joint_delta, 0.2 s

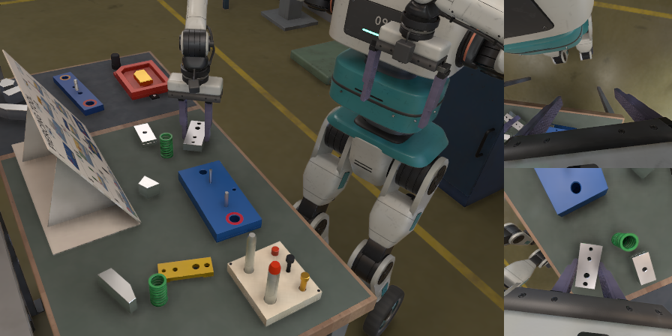R joints 105 58 -119 105 -86 72 8, 443 -309 873, -1 0 -100, 60 -80 0, 48. L joints 116 40 -80 128 -57 98 -87, 278 126 1094, 0 0 -100, 0 100 0, 128. Torso joints 364. Base. Camera 1155 465 1634, -60 -49 -64, -67 74 7

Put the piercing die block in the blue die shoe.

R532492524497532544575490 L500501500502500499500500 B500500500
